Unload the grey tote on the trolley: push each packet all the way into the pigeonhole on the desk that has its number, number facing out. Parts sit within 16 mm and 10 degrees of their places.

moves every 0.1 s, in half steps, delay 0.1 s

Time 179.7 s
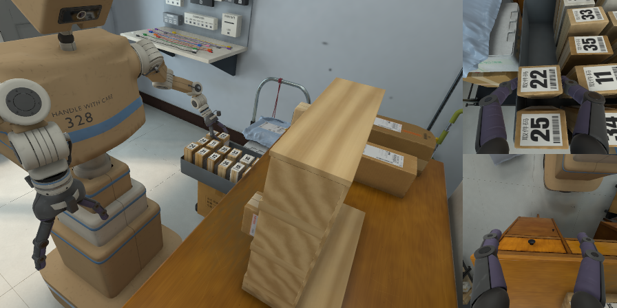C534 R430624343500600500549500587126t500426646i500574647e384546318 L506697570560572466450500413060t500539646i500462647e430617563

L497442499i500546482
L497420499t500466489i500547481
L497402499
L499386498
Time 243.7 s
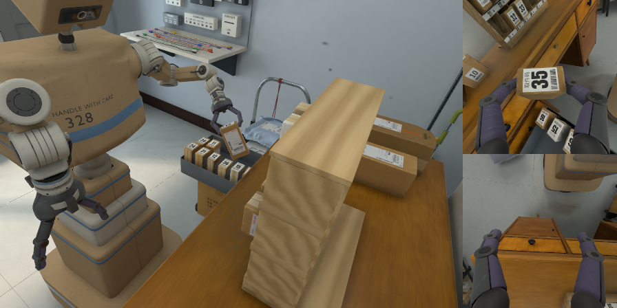C534 R430624343500600500549500587126t500426646i500574647e384546318 L511634487531538413412547489067t500544646i500460646e437615564

L454480408488528472500
L453480410487526473500
L450480407486524471500
L449480405485522469500
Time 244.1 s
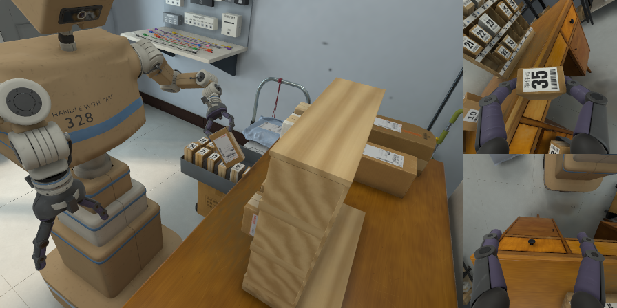C534 R430624343500600500549500587126t500426646i500574647e384546318 L501629465518525405423564503067t500544646i500460646e441622558

L451480405485518467500
L454482402483514463500
L458486400485508463500
L466486400487504462500
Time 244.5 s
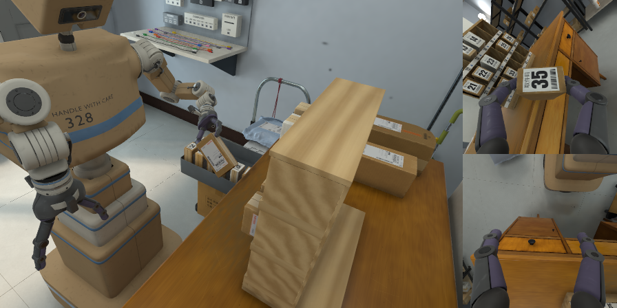C534 R430624343500600500549500587126t500426646i500574647e384546318 L492626448511513401439579504067t500544646i500460646e442629551

L475486395489500461500
L486488391493496460500
L494488388493492462500
L503486383497490465500
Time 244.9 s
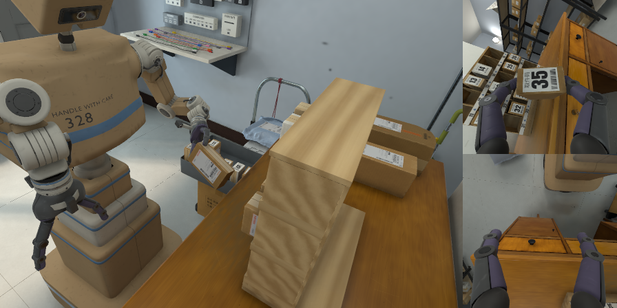C534 R430624343500600500549500587126t500426646i500574647e384546318 L487624423513501401466594497067t500544646i500460646e443642528

L510486385500490468500
L516486385503490472500
L517490389504488475500
L518492390506488479500
